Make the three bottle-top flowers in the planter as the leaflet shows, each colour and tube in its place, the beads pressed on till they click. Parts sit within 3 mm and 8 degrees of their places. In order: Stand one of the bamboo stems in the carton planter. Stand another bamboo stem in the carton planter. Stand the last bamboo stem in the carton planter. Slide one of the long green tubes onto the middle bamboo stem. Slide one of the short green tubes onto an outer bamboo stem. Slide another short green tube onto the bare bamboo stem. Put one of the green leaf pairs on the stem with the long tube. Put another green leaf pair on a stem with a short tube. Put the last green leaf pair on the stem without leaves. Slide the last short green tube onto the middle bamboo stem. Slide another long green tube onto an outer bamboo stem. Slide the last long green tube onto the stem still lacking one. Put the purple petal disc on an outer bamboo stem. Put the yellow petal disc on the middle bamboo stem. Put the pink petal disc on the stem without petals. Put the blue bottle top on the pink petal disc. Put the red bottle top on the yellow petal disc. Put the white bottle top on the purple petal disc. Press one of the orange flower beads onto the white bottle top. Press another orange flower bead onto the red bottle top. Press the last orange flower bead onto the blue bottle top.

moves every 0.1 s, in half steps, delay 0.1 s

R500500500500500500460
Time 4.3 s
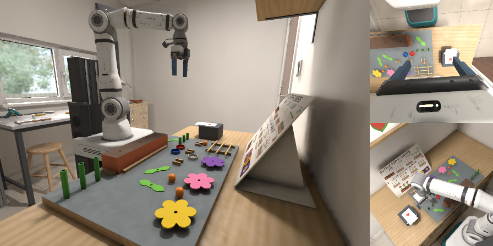C512 R494488468501600500542500591110e401430474

R507508494502504501460
R514520483506512500460
R527534471513520500460
R534544465517528501460
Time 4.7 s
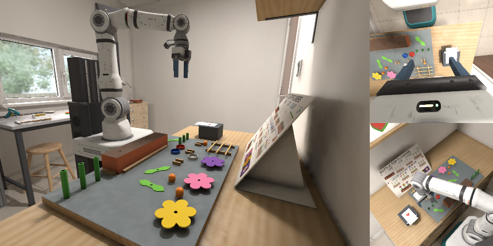C512 R496491466500600503546497589087e403429474

R539550461520532503460
R540552459520534503460
R540552459520534503460
R540550459520534503463
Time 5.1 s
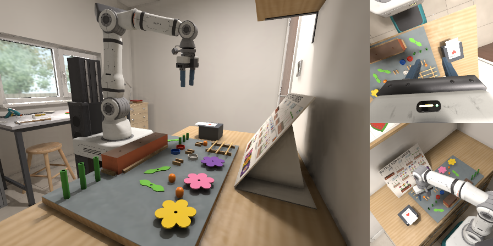C512 R504501458500599517565487575051e414429472

R542550458520532503500
R540550459520532503500
R541552461520534503500
R543550460520534503500
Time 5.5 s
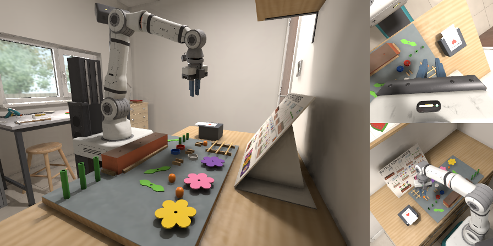C512 R512512449504595531581479555018e426431467

R542550458519534501500
R542550458519532501500
R542550458521534502500
R542550458521534502500
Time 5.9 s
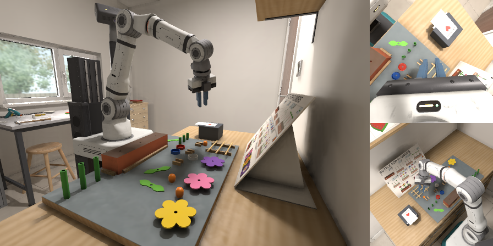C512 R521522441511590543592474530018e438434458

R543550456520534503500
R542548458519532501500
R544548458520534503500
R543550456520534503500
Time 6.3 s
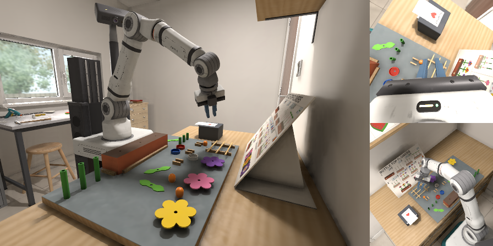C512 R530532432521583552596474504018e448440448

R543548456520534503500
R541548457520534503500
R542548458519532501500
R540550459519532501500
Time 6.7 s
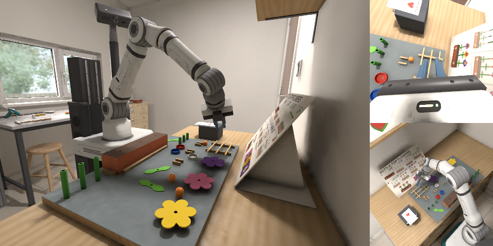C512 R539543423532576557595478477018e457448438

R535546465515526502500
R526542474511520501500
R516532485506512500500
R505522494
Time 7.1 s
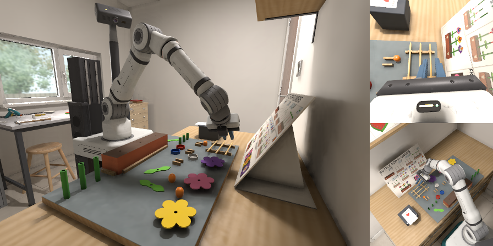C512 R546552416541570558589482459018e463456430

R500512500500502500500
hold
R500500500
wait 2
R501510502
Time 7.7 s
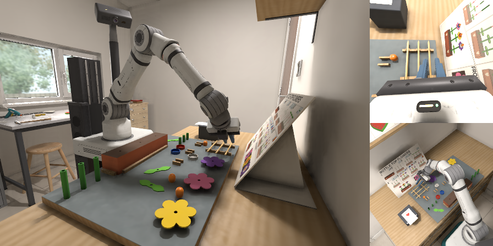C512 R547554416542570558589482458018e464458429

R501526502
R501536504
R501536502
R501528502
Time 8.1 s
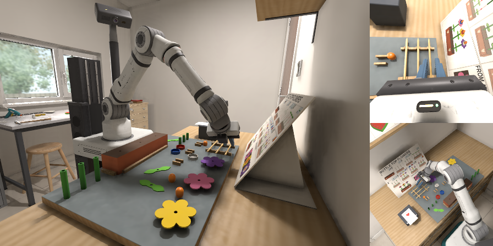C512 R547559416542570558589482458018e466460428

R500518500
hold
hold
R500500500500498500482
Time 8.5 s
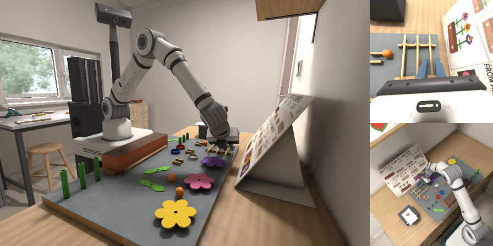C512 R547563417542570558589482458018e467462426

hold
hold
hold
hold
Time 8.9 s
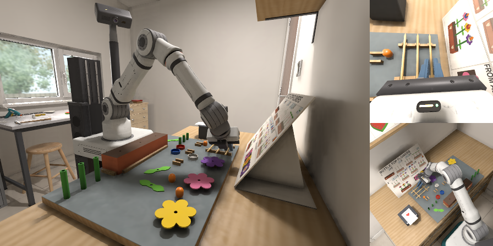C512 R547563417541570559589482458007e467462426

hold
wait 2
R500472500
R500444500499500502500
R495420497488504510500
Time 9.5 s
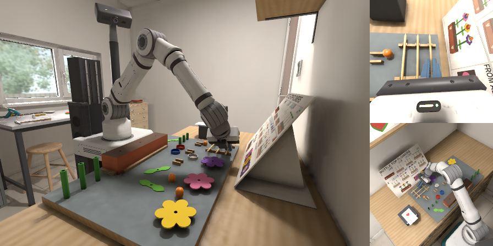C512 R547561417541570559589482458004e467461427

R490414495478508519500
R480414489471510523500
R470426484470510526500
R459440481470508526500
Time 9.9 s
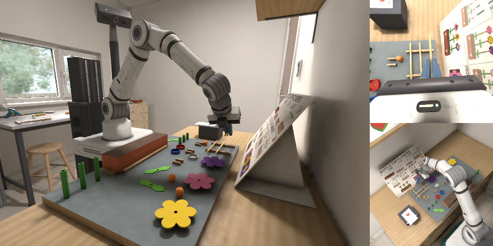C512 R545544415536581547589487456004e459451436

R448450478470508526500
R432460474470510526500
R421472471470510526500
R409484468472510527500
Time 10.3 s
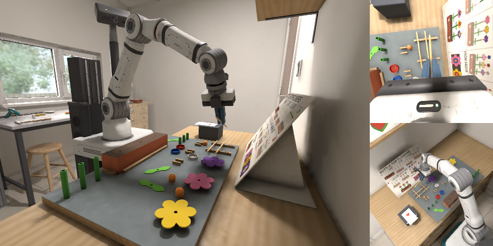C512 R534533411523594526587492452004e451443444

R400492465471510527500
R395494462471510527500
R393494463470510526500
R393496463470510526500
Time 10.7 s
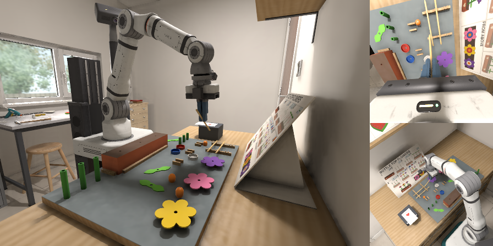C512 R514531403506600504584497446004e441437451

R394496465471510527500
R394494465471510527500
R393494463471510527500
R391494463471510527500
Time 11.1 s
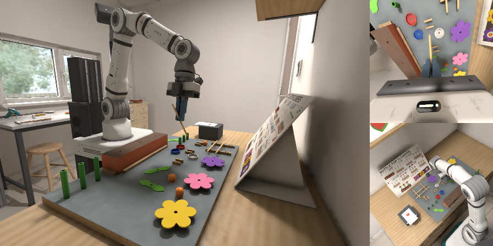C512 R493530396488598483580500440004e432433456

R392492465471510527500
R392492465471510527500
R392492467471510527500
R397492468472510527500
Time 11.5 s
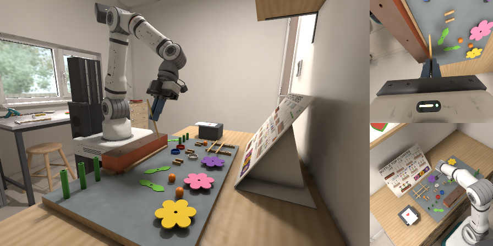C512 R471528388469588465576500435004e426431460

R402494471474510524500
R420502476479508521500
R442510482484506515500
R470516490
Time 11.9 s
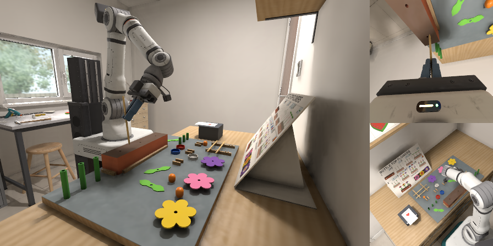C512 R451527382453574452571499430004e422431461

R489514497
R496508501
hold
hold
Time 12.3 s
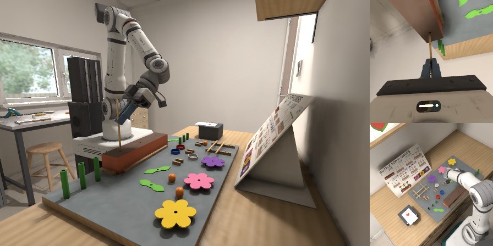C512 R447529380450571450570499429004e423431460

hold
R499508498498500501500
R499518498
R501524498
R502524499
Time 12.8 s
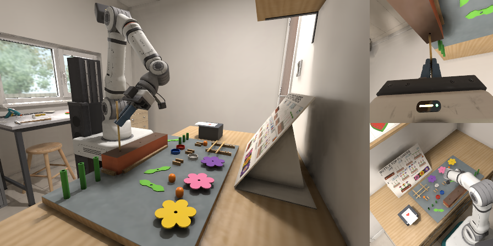C512 R447531380450570450570499429004e424431459

R500530500
R500534500
R498530501
R500520500
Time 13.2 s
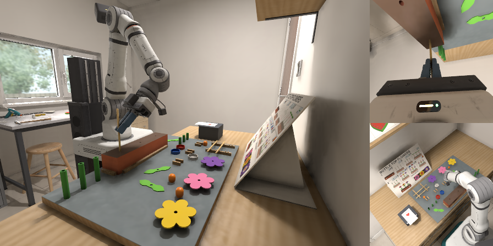C512 R447537380450570450570499429004e428432456

hold
hold
hold
R500500500500500500512
hold
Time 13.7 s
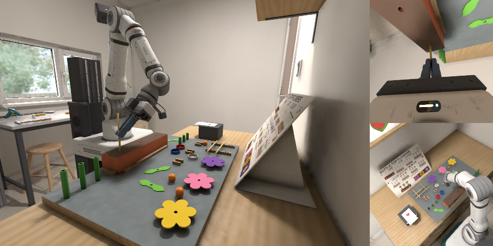C512 R447540380450570450570499429004e429433455

hold
hold
hold
hold
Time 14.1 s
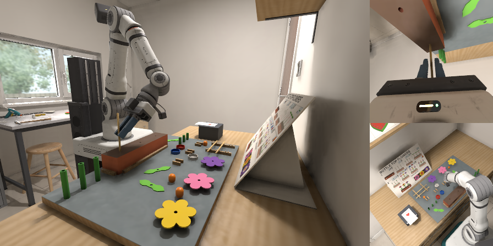C512 R447540380450570450570499429016e429433455

R506490507
R520474519
R540472530507498496500
R563486536519496488500
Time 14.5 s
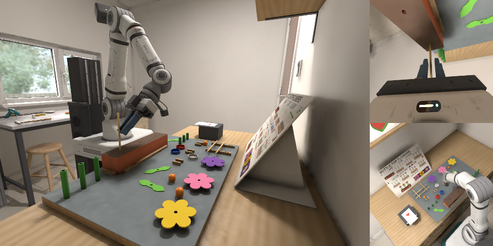C512 R450536382450571450570499429016e429432456

R575502534528496481500
R578514531531496478500
R577518529533496478500
R576520530533494478500
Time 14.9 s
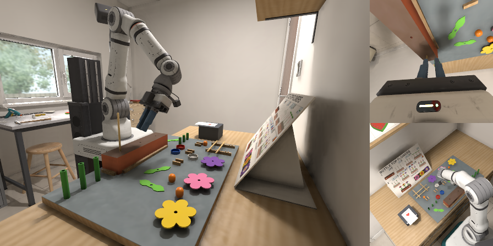C512 R465537390461585463573504431016e429432458

R576520530533494478500
R576520530533494478500
R576518530533496478500
R576518530533496478500
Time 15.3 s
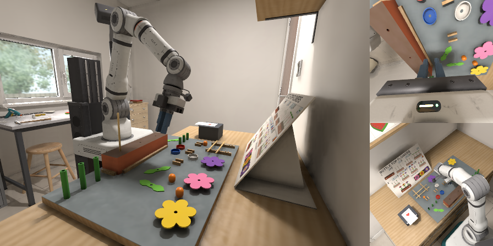C512 R481541396476596483576508436016e433434454

R576516530535494477500
R576516530535494477500
R574516530533496478500
R574516532533496478500
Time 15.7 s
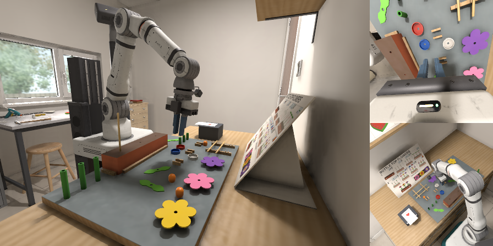C512 R496544402491599506580511441016e439437449

R574514532533494478500
R576514530533494478500
R576514530533496478500
R574512530535496477500
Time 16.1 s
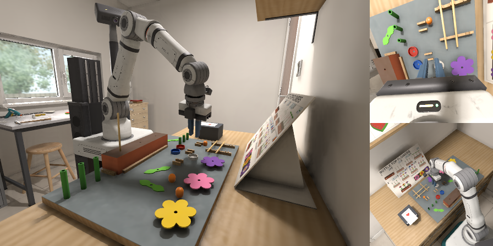C512 R512547409505596529584512447016e447441443

R574512530535496477500
R573512529533496478500
R571512529534496480500
R569510530532496480500
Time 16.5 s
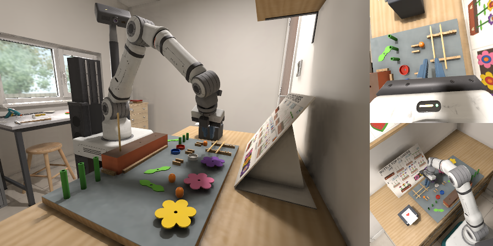C512 R527549415517585550588511453016e455448436

R559514524528496481500
R545520518521498486500
R526522511514498490500
R512516505
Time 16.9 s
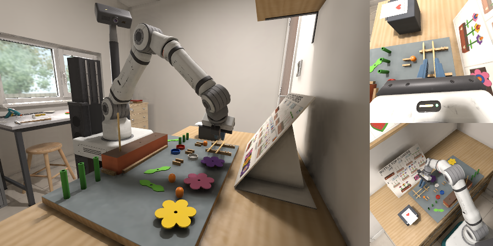C512 R538552420524572565590509457016e463457430

R502510501
R500504500
hold
hold
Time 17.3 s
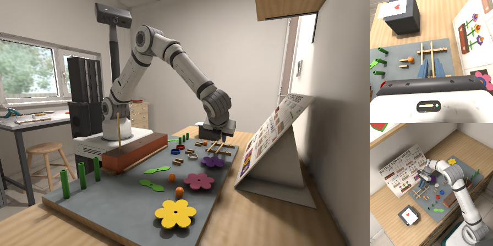C512 R539554420525571566590508458016e465459429

hold
R498516501
R498534501
R500540500
R500534500
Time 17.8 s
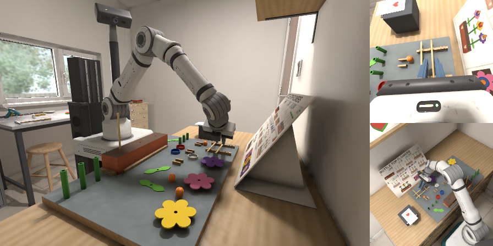C512 R539558421525571566590508458016e466460428

R500522500
R500514500
hold
hold
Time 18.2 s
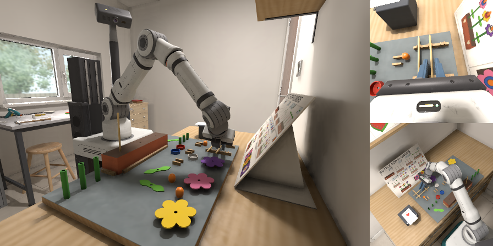C512 R539563420525571566590508458016e468463426

R500498500500500500484
hold
hold
R498500501
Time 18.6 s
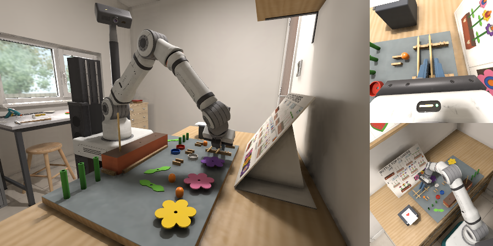C512 R539563420525571566590508458010e468463426

hold
hold
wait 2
R498476499
R491454498497500503500
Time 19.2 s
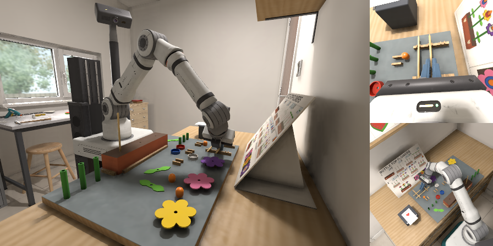C512 R539563420525571566590508458004e468463426

R467446495486502508500
R443454490475504516500
R429462485469506522500
R427468484467506522500
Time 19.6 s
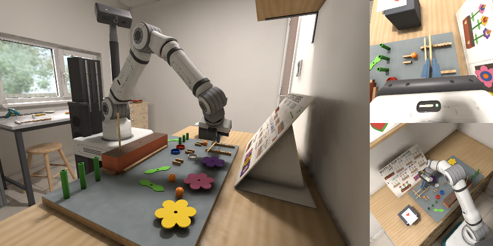C512 R532554419522578559589509455004e461454432

R429472485467504522500
R427470486467504522500
R427470484467504522500
R425468485467504522500
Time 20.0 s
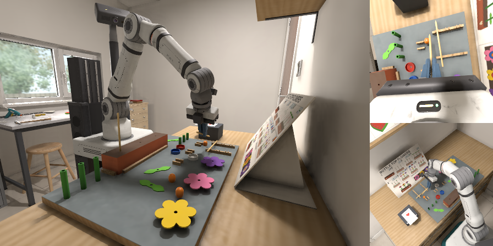C512 R518548416511592538585511449004e450443441

R426468482467504522500
R426468482468506524500
R425468485468506524500
R425466485467504522500
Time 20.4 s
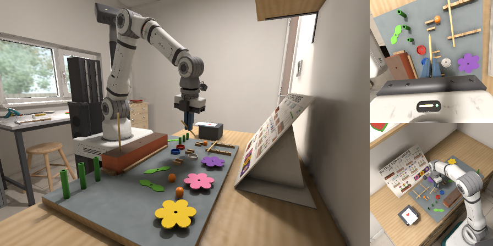C512 R502541412497599516582511443004e440436451

R425466485467504522500
R426466482467506522500
R427464484468506524500
R425464485468504524500
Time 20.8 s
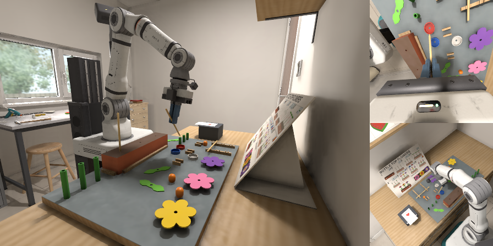C512 R487534409483598493578509438005e430432459

R425464485467504522500
R427464484467506522500
R429464485467506522500
R431470485468506524500
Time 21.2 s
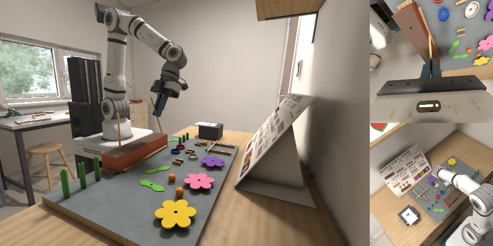C512 R471527406468590472574505433005e421430466

R440484488469506522500
R455500490471504521500
R475520493477502515500
R491534497484502511500
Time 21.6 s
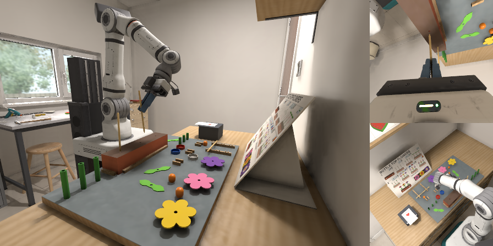C512 R459523403454576455571501429005e418430469

R498530499
R500520500
hold
hold
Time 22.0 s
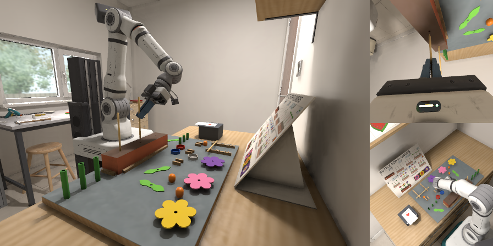C512 R458529403450570450570499429005e423430466

R500500500
hold
R500502500
R500508500
R500516500
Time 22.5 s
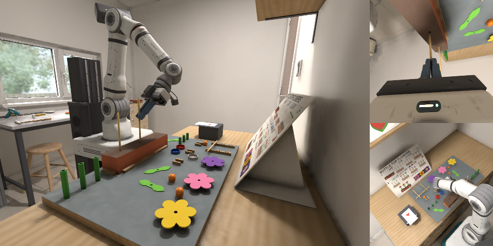C512 R458529403450571450570499429005e423430466

R500522500
R500526500
R500532500
R500536500
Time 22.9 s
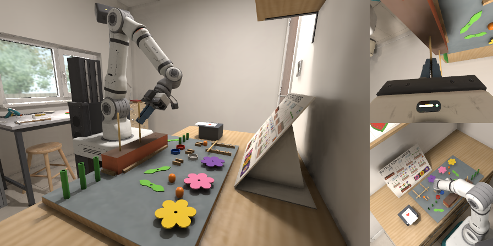C512 R458534403450571450570499429005e426431465

R500530500
R500520500
R500510500
hold
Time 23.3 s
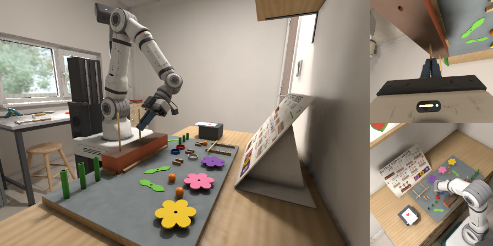C512 R458540402450571450570499429005e430432462

hold
R500500500500500500511
hold
hold
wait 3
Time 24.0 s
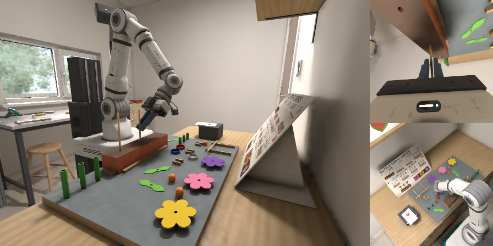C512 R458540402450570450570499429015e430432462

hold
hold
R506490507
R520474519
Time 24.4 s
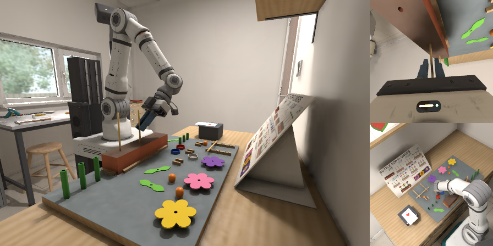C512 R458540403450571450570499429016e431432462

R537470527507498494500
R552484526517496487500
R558502520528494481503
R561514515531494478500
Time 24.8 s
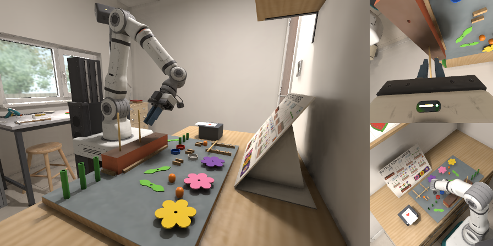C512 R466536408455577455572500430016e428431465

R560518514531494478500
R560520514531494478500
R558520514532494476500
R558518512532494476500
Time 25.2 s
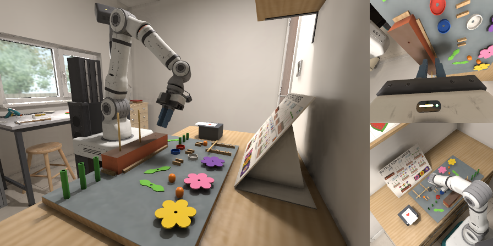C512 R479539411470591472575505434019e430432463

R558516514531492476500
R560516514531492476500
R559516516532494476500
R558516514532494476500
